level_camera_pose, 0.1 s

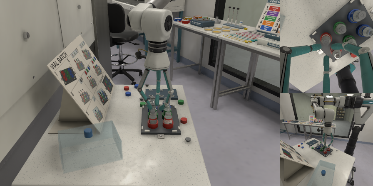R 52 435 772, 0 100 0, 95 0 33, 28, tips 0 -20 200, 17 10 200, -17 10 200. Base. Camera 536, -1 45 90, 100 1 0
R513609443500600500595500533028t500500500i500500500m500500500 B500500500

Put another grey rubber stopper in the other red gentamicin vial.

R527611433500600500594500533028
